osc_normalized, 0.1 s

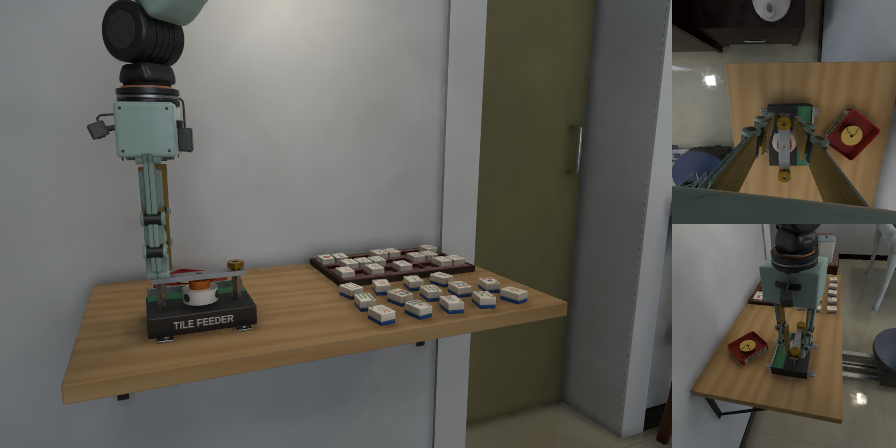R 705 671 116, 0 0 -100, 99 -15 0, 38. Camera -105 684 312, 92 -36 -18, -36 -93 0

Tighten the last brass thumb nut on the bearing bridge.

[0.000, 0.000, 0.000, 0.000, 0.000, 0.244, 0.56]
